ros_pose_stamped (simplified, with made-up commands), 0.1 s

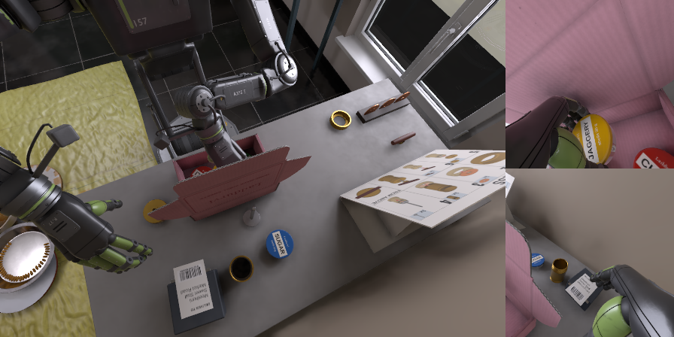R 573 -214 256, -2 28 -96, 97 22 5, 96, tips 15 -12 123, 21 106 124, 4 106 126, -13 107 122, -28 104 103. L 497 7 122, -1 2 -100, -97 -26 1, 71, tips 15 -4 125, 21 -91 126, 3 -89 125, -13 -86 122, -27 -85 110. Base. Camera 720 -49 721, -32 20 -92, 42 90 5
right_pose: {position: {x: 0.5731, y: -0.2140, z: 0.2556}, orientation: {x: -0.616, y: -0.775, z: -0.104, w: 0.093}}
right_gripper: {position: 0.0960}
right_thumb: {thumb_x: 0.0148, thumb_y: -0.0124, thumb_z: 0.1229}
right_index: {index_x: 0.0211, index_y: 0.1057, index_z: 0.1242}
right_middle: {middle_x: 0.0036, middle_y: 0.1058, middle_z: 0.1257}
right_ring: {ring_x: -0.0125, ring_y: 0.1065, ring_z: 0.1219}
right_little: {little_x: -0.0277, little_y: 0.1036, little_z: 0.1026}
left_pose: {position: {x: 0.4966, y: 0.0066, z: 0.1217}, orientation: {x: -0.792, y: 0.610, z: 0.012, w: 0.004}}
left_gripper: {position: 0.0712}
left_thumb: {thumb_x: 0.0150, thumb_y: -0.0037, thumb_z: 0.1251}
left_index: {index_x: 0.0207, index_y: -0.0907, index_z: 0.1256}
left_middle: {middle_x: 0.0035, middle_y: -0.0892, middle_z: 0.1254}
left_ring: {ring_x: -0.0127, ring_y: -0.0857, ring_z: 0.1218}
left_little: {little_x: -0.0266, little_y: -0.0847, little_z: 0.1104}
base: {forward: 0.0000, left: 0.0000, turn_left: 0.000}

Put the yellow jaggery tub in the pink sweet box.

right_pose: {position: {x: 0.5732, y: -0.2141, z: 0.2556}, orientation: {x: -0.616, y: -0.775, z: -0.104, w: 0.093}}
right_thumb: {thumb_x: 0.0148, thumb_y: -0.0125, thumb_z: 0.1233}
right_index: {index_x: 0.0211, index_y: 0.1059, index_z: 0.1242}
right_middle: {middle_x: 0.0036, middle_y: 0.1059, middle_z: 0.1257}
right_ring: {ring_x: -0.0124, ring_y: 0.1061, ring_z: 0.1218}
right_little: {little_x: -0.0278, little_y: 0.1046, little_z: 0.1023}
left_pose: {position: {x: 0.4966, y: 0.0059, z: 0.1166}, orientation: {x: -0.792, y: 0.610, z: 0.012, w: 0.004}}
left_gripper: {position: 0.0568}
left_thumb: {thumb_x: 0.0147, thumb_y: -0.0150, thumb_z: 0.1254}
left_index: {index_x: 0.0211, index_y: -0.0852, index_z: 0.1263}
left_middle: {middle_x: 0.0045, middle_y: -0.0825, middle_z: 0.1241}
left_ring: {ring_x: -0.0127, ring_y: -0.0859, ring_z: 0.1218}
left_little: {little_x: -0.0277, little_y: -0.0876, little_z: 0.1090}
base: {forward: 0.0000, left: 0.0002, turn_left: 0.000}
